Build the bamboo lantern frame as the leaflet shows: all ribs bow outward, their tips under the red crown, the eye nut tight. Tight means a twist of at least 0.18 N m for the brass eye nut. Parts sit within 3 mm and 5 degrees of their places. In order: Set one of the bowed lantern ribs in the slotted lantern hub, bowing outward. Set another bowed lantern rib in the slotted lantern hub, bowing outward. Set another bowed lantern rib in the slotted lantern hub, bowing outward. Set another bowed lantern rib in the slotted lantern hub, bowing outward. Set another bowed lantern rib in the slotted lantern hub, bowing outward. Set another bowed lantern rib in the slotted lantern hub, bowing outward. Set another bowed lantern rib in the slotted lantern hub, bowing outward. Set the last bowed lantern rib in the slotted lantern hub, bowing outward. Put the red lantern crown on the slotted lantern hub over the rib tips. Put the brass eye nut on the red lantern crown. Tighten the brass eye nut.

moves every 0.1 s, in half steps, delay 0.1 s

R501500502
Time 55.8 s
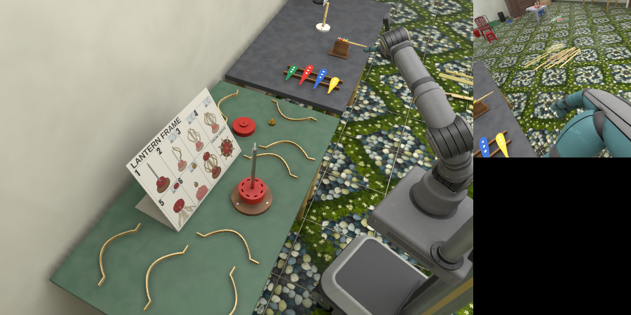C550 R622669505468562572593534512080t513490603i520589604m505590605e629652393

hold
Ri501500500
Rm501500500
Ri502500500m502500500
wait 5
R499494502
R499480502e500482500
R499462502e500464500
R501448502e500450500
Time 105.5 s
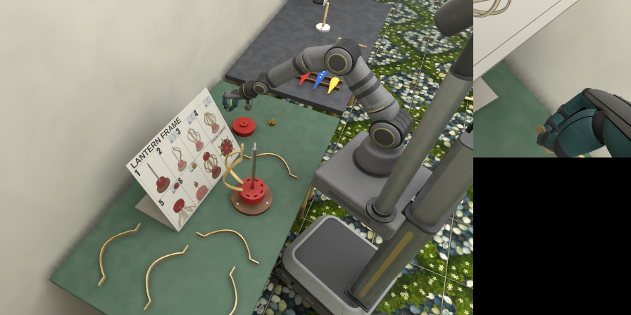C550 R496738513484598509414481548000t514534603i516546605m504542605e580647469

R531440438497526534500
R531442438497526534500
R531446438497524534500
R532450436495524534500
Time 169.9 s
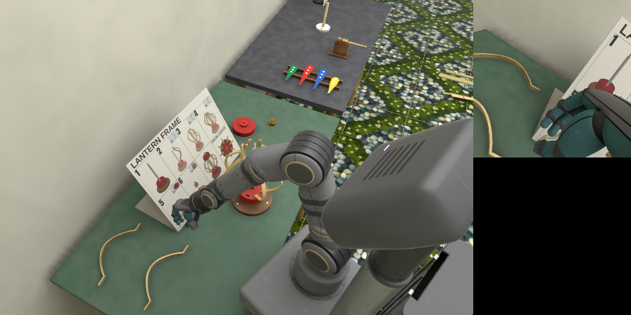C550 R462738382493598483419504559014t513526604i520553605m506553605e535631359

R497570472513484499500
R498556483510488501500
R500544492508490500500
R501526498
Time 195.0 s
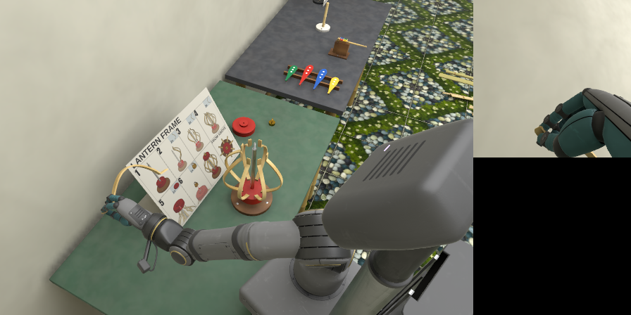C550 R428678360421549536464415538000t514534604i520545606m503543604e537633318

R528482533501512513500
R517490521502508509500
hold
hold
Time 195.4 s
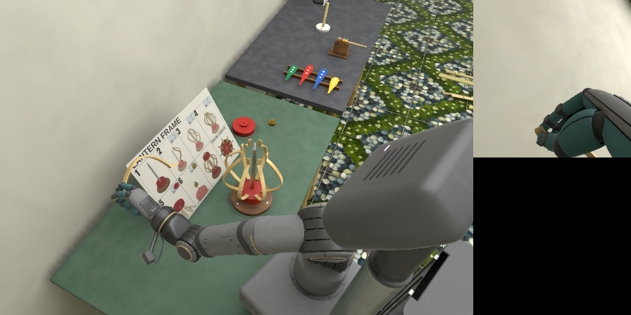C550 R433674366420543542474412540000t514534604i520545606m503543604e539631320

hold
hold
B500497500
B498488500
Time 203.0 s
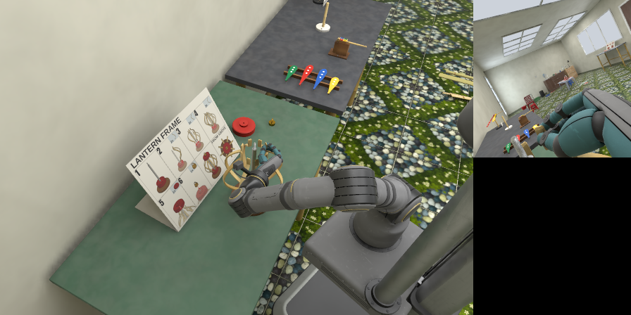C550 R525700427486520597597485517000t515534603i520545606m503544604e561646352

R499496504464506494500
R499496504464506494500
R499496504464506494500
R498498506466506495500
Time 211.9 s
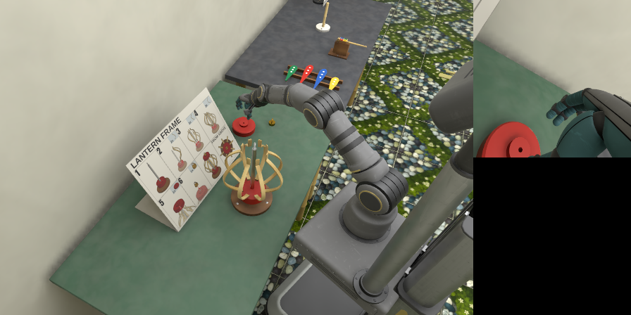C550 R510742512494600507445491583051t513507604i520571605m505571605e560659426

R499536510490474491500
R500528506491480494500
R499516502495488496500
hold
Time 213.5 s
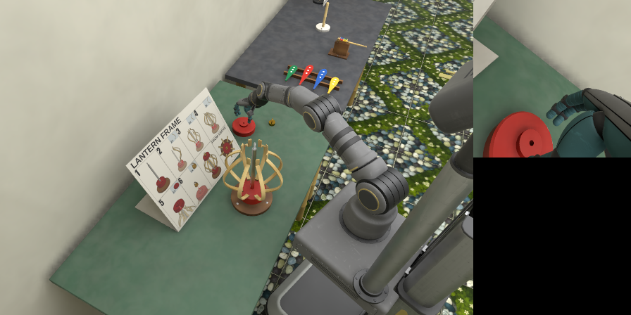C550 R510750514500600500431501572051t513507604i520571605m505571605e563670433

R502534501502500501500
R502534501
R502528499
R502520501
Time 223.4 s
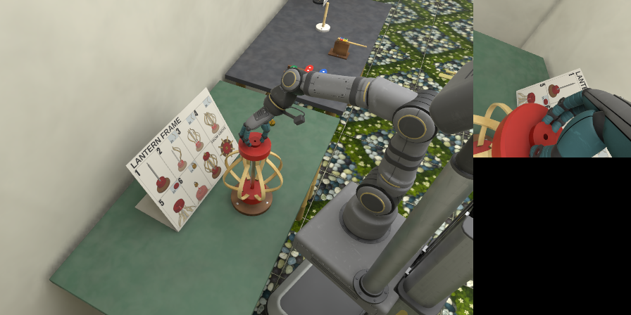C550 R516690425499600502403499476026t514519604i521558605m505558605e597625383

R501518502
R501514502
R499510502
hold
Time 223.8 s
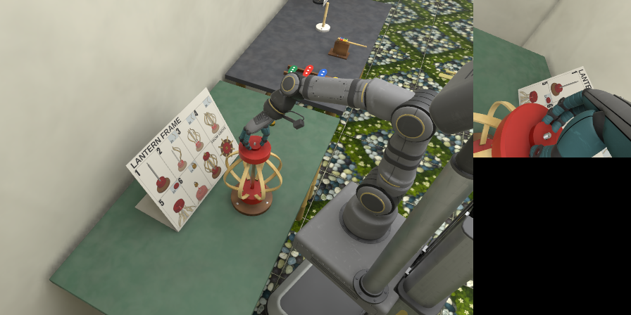C550 R516694425499600502403500476026t514519604i521558605m505558605e597625383

hold
Rt501515497i499492498m500493498
Rt500505499i500497499m500497499
Rt500499500i500501500m500501500
Rt500499500i500502500m500502500
Rt500499500i500502500m500502500
Rt500498500i500503500m500503500
Rt500495500i500506500m500507500
Rt499492500i499507500m500510500
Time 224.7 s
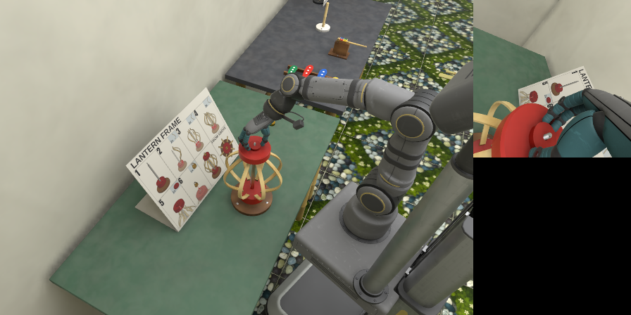C550 R516694425499600502403500476032t514516605i521561605m505561605e596625383

Rt499492500i499506500m500509500
Rm500507499
hold
Rt499498499m500501500
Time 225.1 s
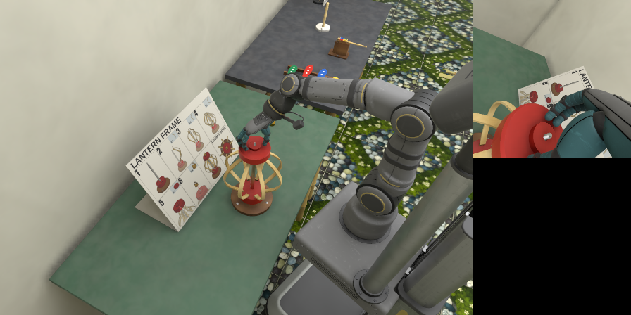C550 R516694425499600502403500476048t513508605i520567605m505571605e596625383

R501498502t499501500m500499501
Rt500505500i500499500
Rt501514500i499495500m500495500
R499496502t501520497i499491499m500491498
R499492502t500499500i500502500m500498500
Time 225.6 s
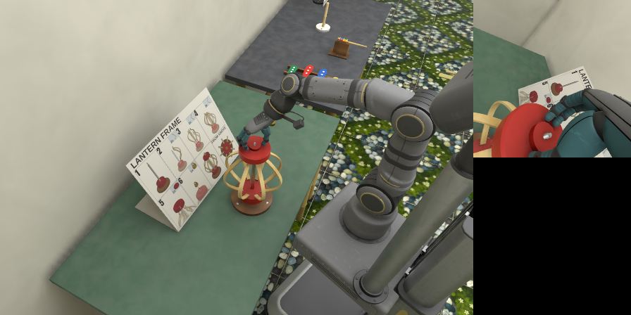C550 R516694425499600502403500476038t513515604i520565605m505569605e596625383

R499484502t499492500
R499480504499500502500t499490501i501506501
R502482515506500510500t500495500i500502500
R506488531511500520500t500499500
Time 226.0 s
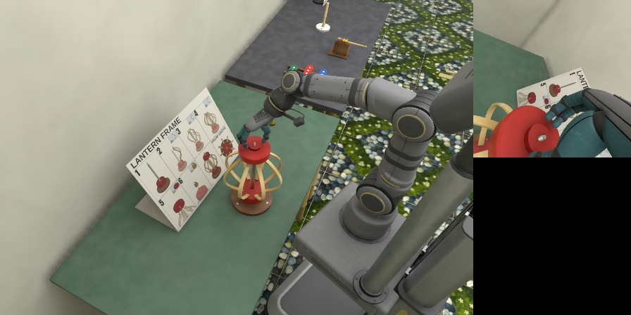C550 R516691426499600502403499476043t512512604i520567605m505567605e597625383

R508494554514502525500
R507498572516504525500
R508504593517510523500
R507508605517514523500
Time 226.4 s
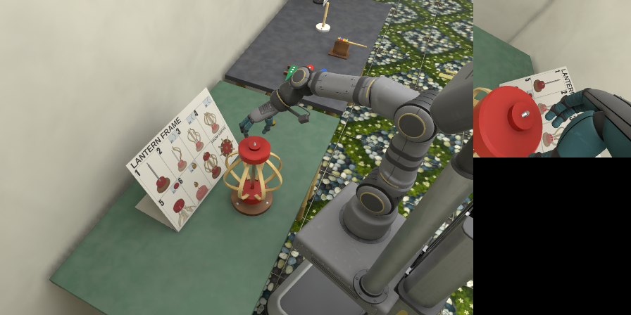C550 R517690436484598511404486477044t512511604i520567605m505568605e598625383

R508514614517520521500
R506520616515524521500
R506526616516528519500
R506532614514532516500
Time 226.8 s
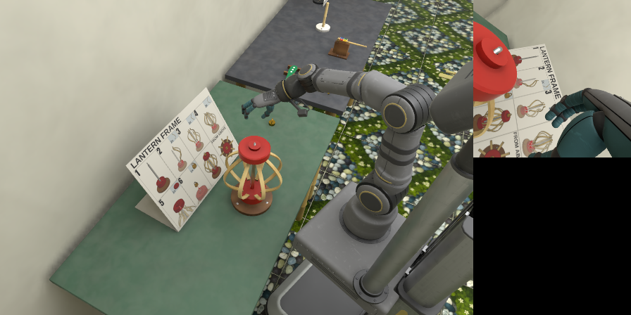C550 R518693457473593523404475488044t512511604i520567605m505568605e593625389

R510538608515536514500
R510544602513538514500
R512550594511540513500
R514554587507540512500
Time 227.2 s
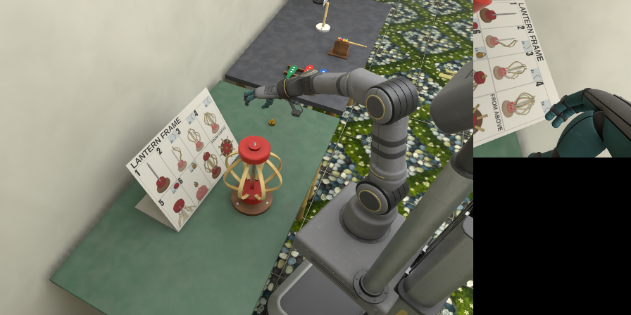C550 R519700478471588537406466507044t512511604i520567605m505568605e587628398

R519562582504540509500
R526566580500540506500
R533574577495540503500
R537576576491538502500
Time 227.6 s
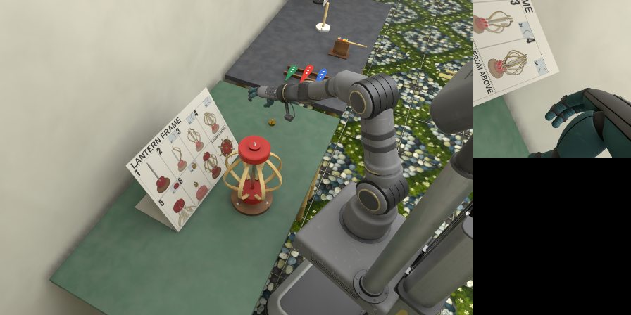C550 R523711493477586545413461529044t512511604i520567605m505568605e581632407

R542580576486532498500
R544580574480524497500
R541578569477516494500
R539574564473510493500
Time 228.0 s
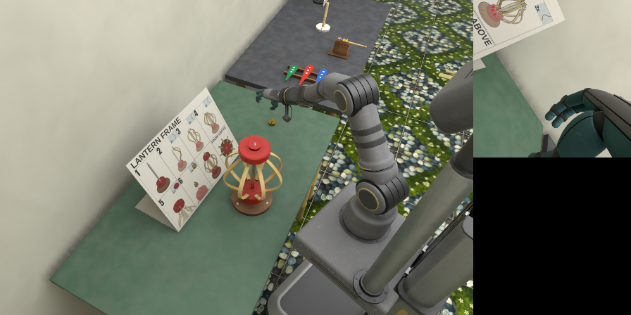C550 R532726507487591540419467549044t512511604i520567605m505568605e576640418

R531566554475506493500e493558556
R527560545475502493500
R521560537475498491500
R520562534473496491500
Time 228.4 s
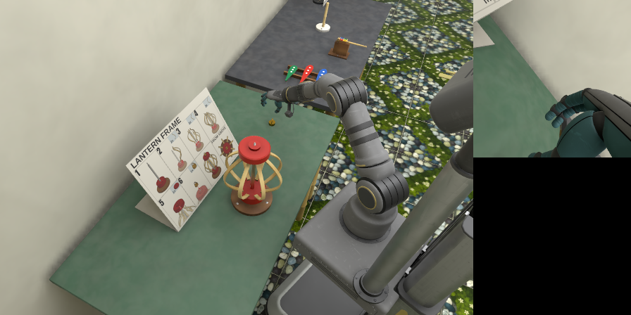C550 R538739516492597524420480556044t512511604i520567605m505568605e575651429

R514564526472494490500
R511562520472492490500
R505554512475492491500
R504542507481492495500
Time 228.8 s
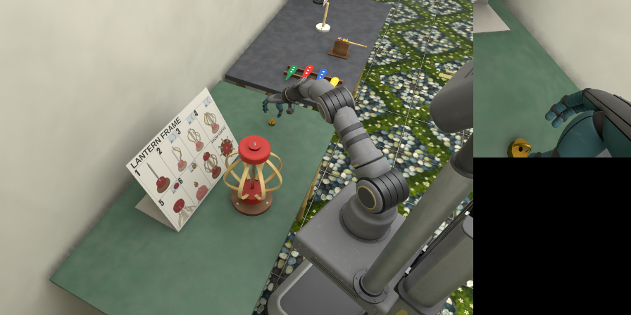C550 R540751520498600506416495554044t512511604i520567605m505568605e572665437

R501524504
R500510500496498499500
hold
hold
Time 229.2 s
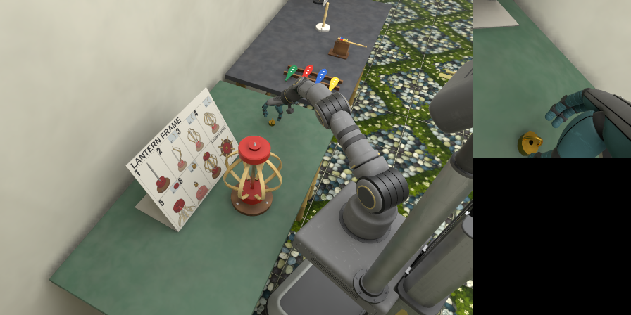C550 R541756521500600499415500552044t512511604i520567605m505568605e573674440

hold
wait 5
R501512498
R502526499
R502536499
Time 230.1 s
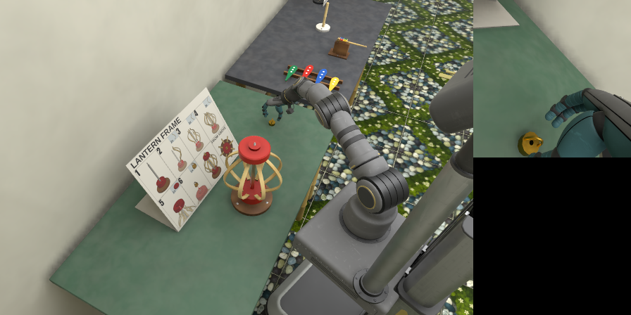C550 R541756521500600500415500552044t512511604i520567605m505568605e572674440

R502536501502500501500
R502528501
R502520501
R500510500
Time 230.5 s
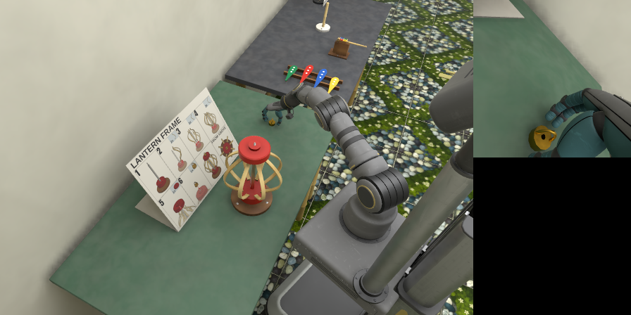C550 R541762520500600500415500552044t512511604i520567605m505568605e573678441

hold
hold
hold
Rt500505500i500495500m500495500
hold
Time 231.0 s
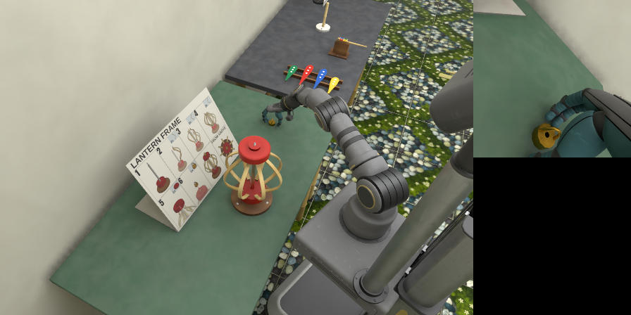C550 R541764520500600501415500552044t512511604i520567605m505568605e573679441

Rt500505500i500495500m500495500
Rt500504500i500495500m500495500
Rt500504500i500496500m500495500
Rt500504500i500496500m500495500
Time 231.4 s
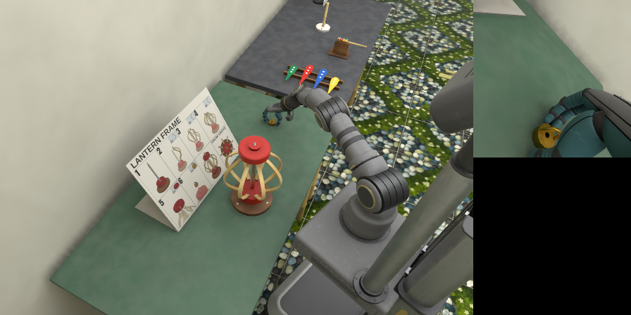C550 R541764520500600501415500552032t513516604i520561605m505561605e573678441

Rt500504500i500496500m500495500
Rt500504500i500496500m500495500
R500502500t500505500i500496500m500495500
Rt500505500i500496500m500495500
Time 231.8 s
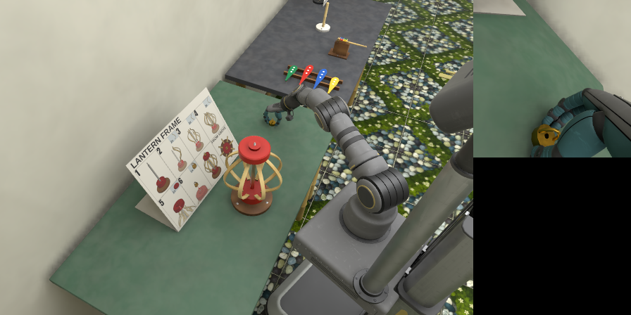C550 R541764520500600500415500552024t513519605i520556605m505556606e573678441

Rt500501500i500499500m500499500
R500502500t501509498i500497499m500496498
Rt501517495i499494498m500493496
Rt502522493i499491497m500490496
hold
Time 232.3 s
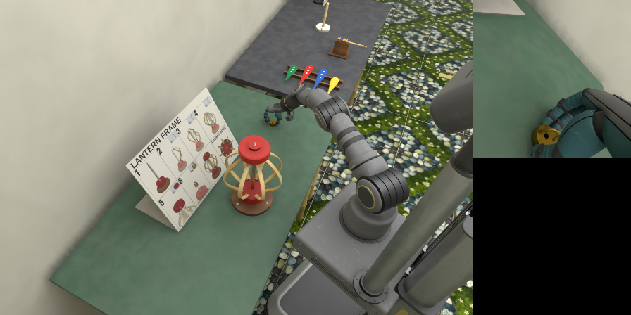C550 R541764520500600500415500552021t513521604i520555605m505554605e573678441

Rt502521493i498490497m500490496
Rm499489496
Rt502520494
hold
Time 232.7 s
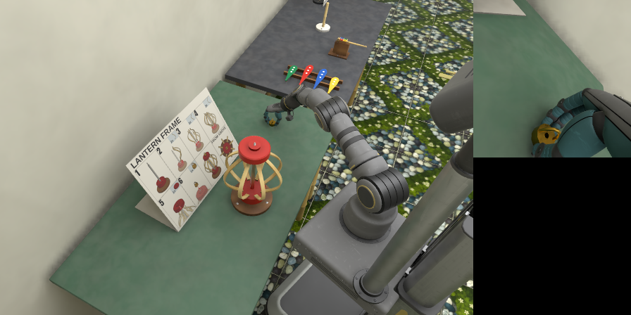C550 R541764520500600500415500552020t513522604i520555605m505554605e573679441

hold
Rt503520494
hold
hold
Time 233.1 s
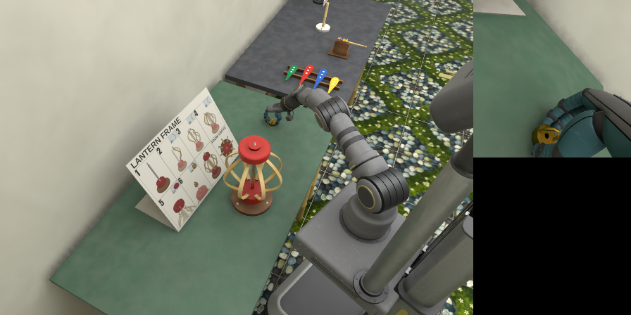C550 R541764520500600500415500552020t513522604i520555605m504554605e573679441

hold
Rt502520494
Rt501520494m500490496
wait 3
R500494500
R500484500
R500470500
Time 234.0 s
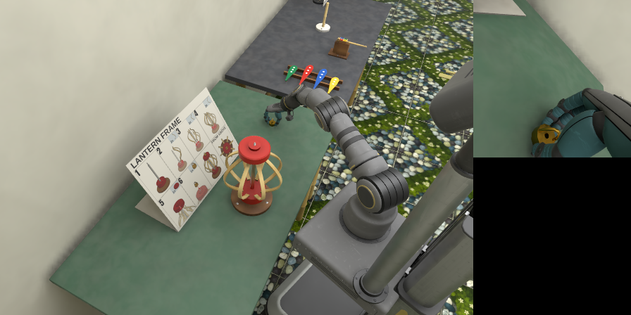C550 R541763520500600500415500552020t513522604i520555605m504554605e573678441

R500460500
R500454500
R500454500
R500468500
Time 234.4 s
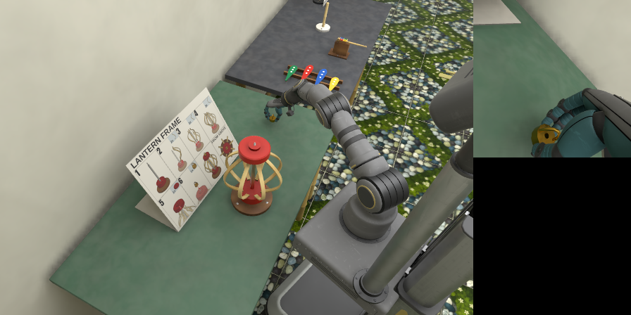C550 R541756520500600501415500552020t513522604i520555605m504554605e573674440

hold
hold
hold
R501476496508492502500
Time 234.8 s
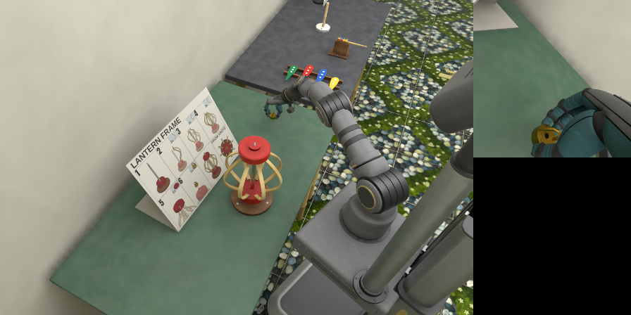C550 R541754520500600500415500552020t513522604i520555605m504554605e573672439

R498454491517482505500e502458484
R497434481526474505500e506436477
R492430469528472505500
R489424458528470505500
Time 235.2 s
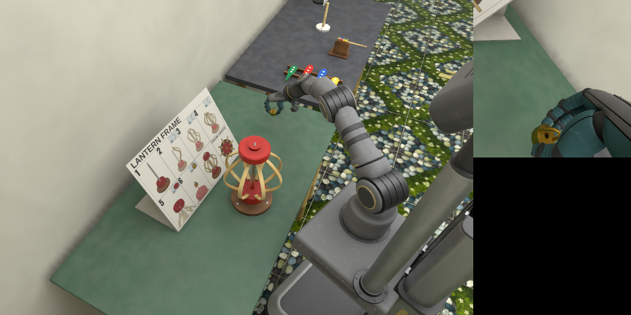C550 R540745518497599512409492542020t513522604i520555605m504554605e573665437

R486424446527468507500
R484422438528466505500
R480422428526466505500
R478422421526464505500
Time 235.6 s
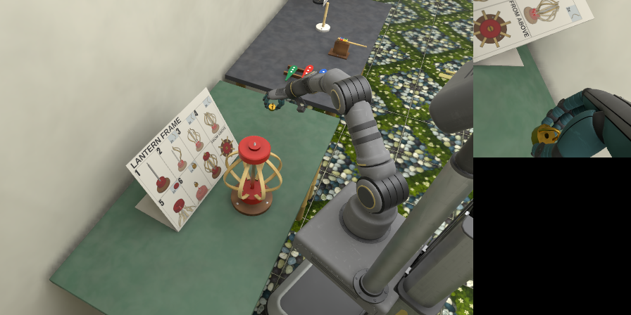C550 R537731509489595529404483520020t513522604i520555605m504553605e577650429

R475424415524464504500
R475424410522464504500
R476426406522464504500
R476426404520460503500
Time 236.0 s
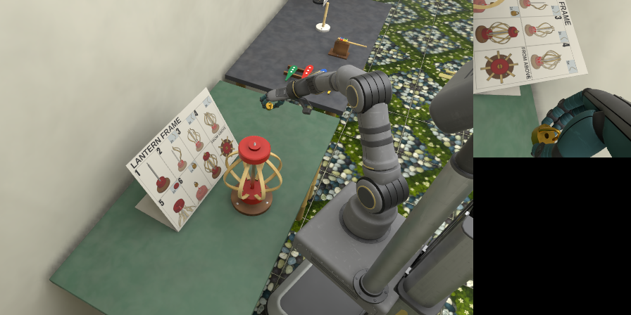C550 R533716493479589540402479495020t513522604i520555605m504553605e582637417

R477428403516460500500
R477428403513458497500
R475432402510458494500
R475434400505458491500
